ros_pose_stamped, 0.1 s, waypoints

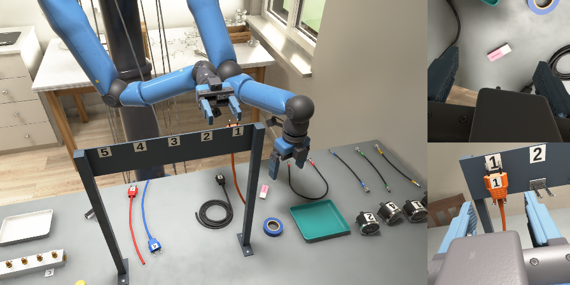R 557 70 420, 97 -24 -2, -24 -97 1, 61. L 602 274 181, 0 0 -100, 0 -100 0, 94. Camera 1098 -245 859, -68 36 -64, 47 88 0
right_pose: {position: {x: 0.5568, y: 0.0704, z: 0.4197}, orientation: {x: 0.708, y: -0.083, z: 0.696, w: 0.086}}
right_gripper: {position: 0.0610}
left_pose: {position: {x: 0.6023, y: 0.2743, z: 0.1811}, orientation: {x: 1.000, y: 0.000, z: 0.000, w: 0.000}}
left_gripper: {position: 0.0940}

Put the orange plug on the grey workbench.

right_pose: {position: {x: 0.5586, y: 0.0716, z: 0.4217}, orientation: {x: 0.704, y: -0.083, z: 0.700, w: 0.084}}
left_pose: {position: {x: 0.6018, y: 0.2739, z: 0.1817}, orientation: {x: 1.000, y: 0.000, z: 0.000, w: 0.000}}
